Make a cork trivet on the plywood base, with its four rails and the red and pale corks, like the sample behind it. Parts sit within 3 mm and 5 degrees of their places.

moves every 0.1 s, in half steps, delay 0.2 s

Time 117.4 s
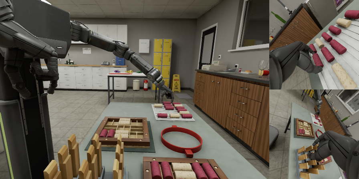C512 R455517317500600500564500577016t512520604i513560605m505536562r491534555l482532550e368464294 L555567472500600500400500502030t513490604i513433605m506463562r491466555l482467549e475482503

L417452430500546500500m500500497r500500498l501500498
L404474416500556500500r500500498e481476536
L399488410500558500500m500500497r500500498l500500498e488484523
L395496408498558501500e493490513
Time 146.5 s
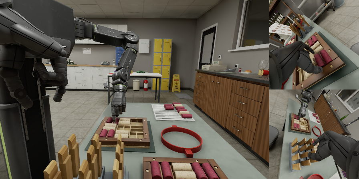C512 R465517304500600500564500576016t512520604i513560605m505536562r491534555l482532550e379464281 L480567399500600500502500600036t513494605i513427605m505464556r492465549l482465544e492474477

L499478503m500500503l500501503
L506458503500498500500r499500504l501501503
L531444510500486500500m500500501
L561444518500472500500
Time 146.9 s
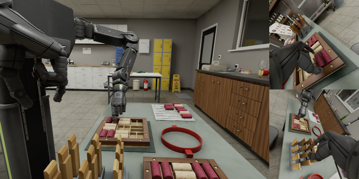C512 R465517304500600500564500576016t512520604i513560605m505536562r491534555l482532550e379464281 L480565399500600500502500600036t513494605i513427605m505464561r492466553l482467548e493472478

L591458527500454500500r500500501l500500501
L613476533500440500500
L629488537500432500500e486506533
L635496539500430500500e489512525
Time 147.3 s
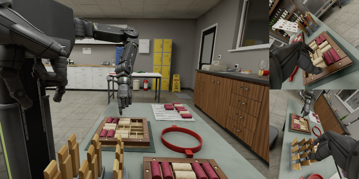C512 R465517304500600500564499576016t512520604i513560605m505536562r491534555l482532550e379464281 L491557401500600500485500599036t513494605i513427605m505464562r491466555l482467550e491466483

L639498539499430498500e493512513
L640500540499430498500
L638500541502430499500
L640498540502430499500
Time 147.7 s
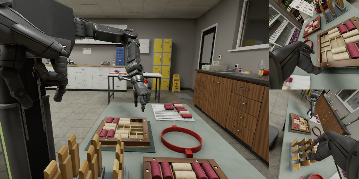C512 R465517304500600500564500576016t512520604i513560605m505536562r491534555l482532550e379464281 L513556407499600500448500585036t513494605i513427605m505464562r491466556l482467550e490468487

L639498539502430499500
L638500537501430497500
L639500539501428497500e516518447
L636500538501428497500e518518435
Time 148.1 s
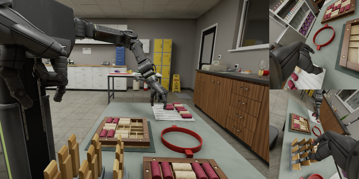C512 R465517304500600500564500576016t512520604i513560605m505536562r491534555l482532550e379464281 L536556413499600500419499559036t513494605i513427605m505464562r491466556l482467550e491470483

L630504535499428498500e517526424
L619508532499430498500e515534413
L595522526501446497500
L572532521501466497500
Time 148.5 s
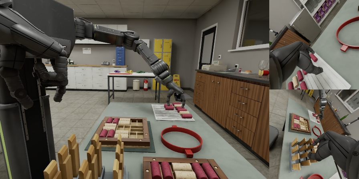C512 R465517304500600500564500576016t512520604i513560605m505536562r491534555l482532550e378464281 L558556419499600500403499523036t513494605i513427605m505464562r491466556l482467550e494474472

L542534513
L520528507501492497500
hold
hold
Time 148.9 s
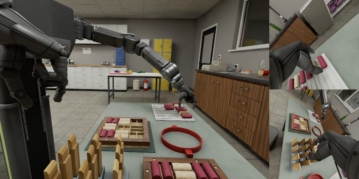C512 R465517304500600500564500576016t512520604i513560605m505536562r491534555l482532550e378464281 L570561422499600500400499503036t513494605i513427605m505464562r491466556l482467550e494480463

L498502501
hold
hold
hold
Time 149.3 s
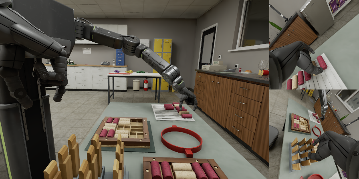C512 R465517304500600500564500576016t512520604i513560605m505536562r491534555l482532550e378464281 L570563422500600500400500502036t513494605i513427605m505464562r491466556l482467550e494481462

L499514503
L498530504
L497540502
L497540502t500498500i500504500
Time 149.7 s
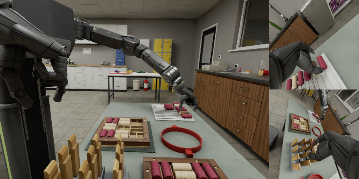C512 R465517304500600500564500576016t512520604i513560605m505536562r491534555l482532550e378464281 L571565422500600500400500502036t513494605i513427605m505464562r491466556l482467550e493483460

L497528502t500496500i500506500
L498516501500500500500
Lt500496500i500504500
L497498502t500499500
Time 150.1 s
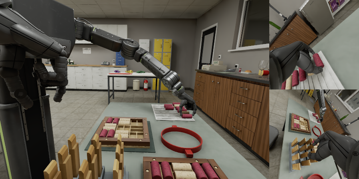C512 R465517304500600500564500576016t512520604i513560605m505536562r491534555l482532550e378464281 L571570422500600500400500502031t513492605i513432605m505464562r491466556l482467550e492487457

L497478502t500493500i500508500m500500499r500500499l500500499
L493454499500502500500t501487499i501513499m500500497r500500497l501500498
L480432488500508500500t501484498i501514498e513440543
L459420473500520500500t500483498i501515497m500500497r500500498l501500498e513430555
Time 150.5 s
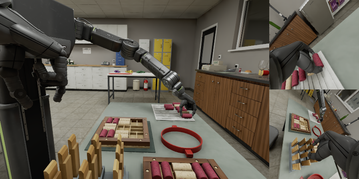C512 R465517304500600500564500576016t512520604i513560605m505536562r491534555l482532550e378464281 L570566422500600500400500503029t513491605i513434606m505464560r492466554l482467549e493485459

L434432457500538500500i501516497m500500497r500500498l501500498e510434554
L416454444500554500500r500500498
L400476433498566501500m500500497r500500498l500500498
L390488424498572501500
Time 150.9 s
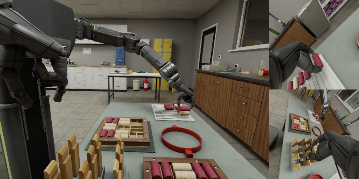C512 R465517304500600500564500576016t512520604i513560605m505536562r491534555l482532550e378464281 L562557416500600501402500519029t512490605i512434605m505464557r492466552l483467547e494475468

L385494418498574501500t501483498m500500498r500500498l500500498
L382498417498576501500e503482498
L381500416498576501500m500499498r500499498l500499498e506478483
L381500416498576501500
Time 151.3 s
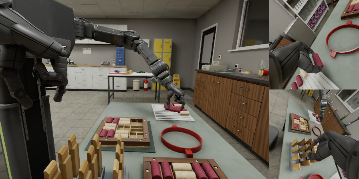C512 R465517304500600500564500576016t512520604i513560605m505536562r491534555l482532550e378464281 L545556403501600500417500556029t512490605i512434605m505464554r492466549l482467545e494472472

L379500417501576502500
L380500418501574502500e508482454
L380500418501574502500r500499499l500499499e507498455
L382500417498574501500e505508451
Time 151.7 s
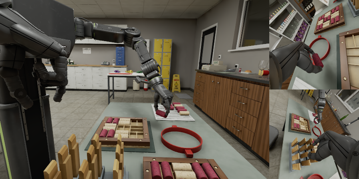C512 R465517304500600500564500576016t512520604i513560605m505536562r491534555l482532550e379464281 L526556390500600501448500585029t512490605i512434605m505463553r492466548l482466543e495468467

L390502424498576501500e503516448
L402506432498572501500e500520452
L417516443498556501500e498526453
L433526455498536501500e497528458
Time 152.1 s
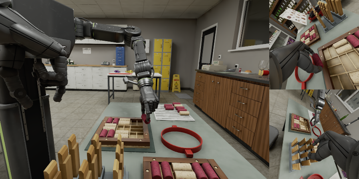C512 R465517304500600500564500576016t512520604i513560605m505536562r491534555l482532550e379464281 L508556377500600501487499599029t512490605i512434605m505463553r492465547l482465543e496470460

L459526473498518501500e496526465
L477524488
hold
hold
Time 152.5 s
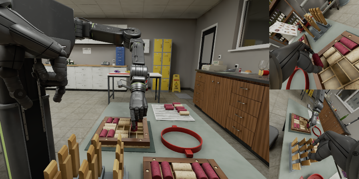C512 R465517304500600500564499576016t512520604i513560605m505536562r491534555l482532550e378464281 L500561371500600501502499600029t512490605i512434605m505463553r492465547l482465543e495473454

hold
L499500503
hold
hold
hold
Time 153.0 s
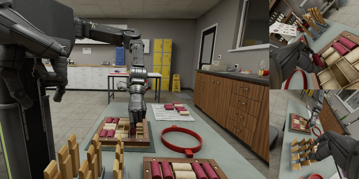C512 R465517304500600500564500576016t512520604i513560605m505536562r491534555l482532550e379464281 L500562371500600500503500600029t512490605i512434605m505463553r492465547l482465543e495474453

L497512502t501485498i502515498r499499499
L496526500500502500500
L496532500t501486498i502514498
L496526500t500490499i501511499
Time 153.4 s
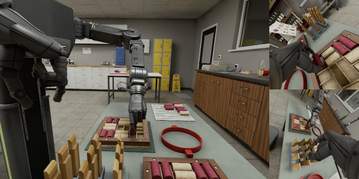C512 R465517304500600500564500576016t512520604i513560605m505536562r491534555l482532550e379464281 L500563371500600500503500600029t512490605i513434605m505463553r491464547l482465542e495476453

L497516502t500497500i500504500
Lt500501500i499500500
Lt500501500i500499500
L498500504t500501500i500498500
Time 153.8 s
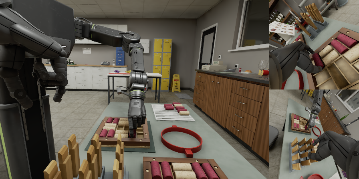C512 R465517304500600500564500576016t512520604i513560605m505536562r491534555l482532550e379464281 L500567370500600500504500600032t512492605i512433606m505463553r491464547l482465542e494479452

Lt500502500i500498500
Lt500504500i500496500
Lt500502500i500496500m500500502r500500501l500500501
L498496501m500500505r500500503l500502504
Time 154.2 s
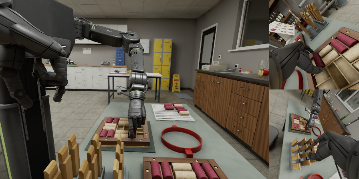C512 R465517304500600500564500576016t512520604i513560605m505536562r491534555l482532550e379464281 L500567370500600500503500600036t512495605i513429606m505463553r491464547l482465542e494479452

L499478503t500499500r500501503l500501503
L502458508499498498500m500500505r500502505l501501505
L513442527499490498500m500500505r500501503
L529438550500478500500l501501503e506462563
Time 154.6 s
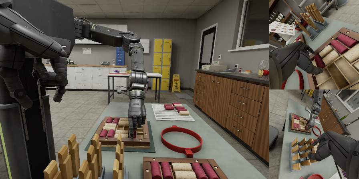C512 R465517304500600500564500576016t512520604i513560605m505536562r491534555l482532550e379464281 L500565371500600500503500600037t512494605i513427606m505463558r491465551l482467546e495477453

L548452576500460500500m500500502r500500502e499478588
L561470596498446501500l500500501
L568486608498438501500r500500502l500500501
L573494613500436500500
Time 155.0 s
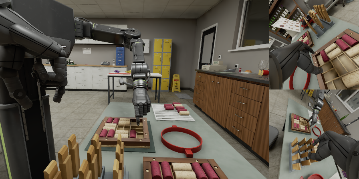C512 R465517304500600500564499576016t512520604i513560605m505536562r491534555l482532550e378464281 L508556383500600500481500598036t512494605i513427606m505463562r491466554l482467549e495472466

L574498614500436500500
L575498616500436500500m500500501r500501501
L576500618500438500500e469510575
L576500618502438499500e470504565
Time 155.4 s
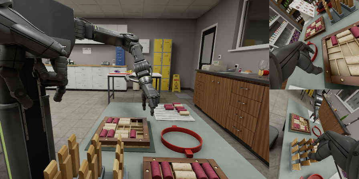C512 R465517304500600500564499576016t512520604i513560605m505536562r491534555l482532550e378464281 L520556401499600499447500585036t512494605i513427606m505463562r491466555l482468550e490476483

L575500616502438499500e471504555
L575500616502436499500e474504547
L575498616500436500500
L575500616500436500500
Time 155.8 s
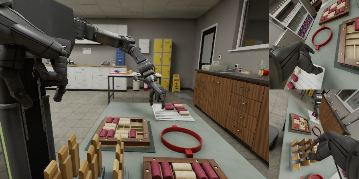C512 R465517304500600500564500576016t512520604i513560605m505536562r491534555l482532550e379464281 L532556418499600500423500564036t512494605i513427606m505463563r491467556l482468550e485477493

L575498616500438500500
L574500614502436499500
L570504607502436499500
L564510597502436499500e502508495
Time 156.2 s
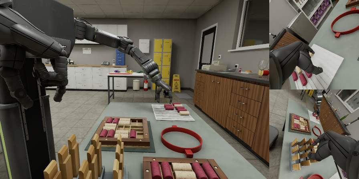C512 R465517304500600500564500576016t512520604i513560605m505536562r491534555l482532550e379464281 L546556439499600499404499529036t512494605i513427606m505463563r491467556l482468550e482477498

L551524579502452499500e505512488
L538532559501472497500e507514484
L522532536501488497500
L510526517
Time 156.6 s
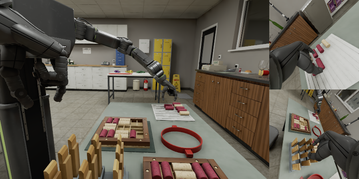C512 R465517304500600500564500576016t512520604i513560605m505536562r491534555l482532550e379464281 L554559451499600500400499504036t512494605i513427606m505463563r491467556l482468550e482479498

hold
L498506501500500500500
hold
hold
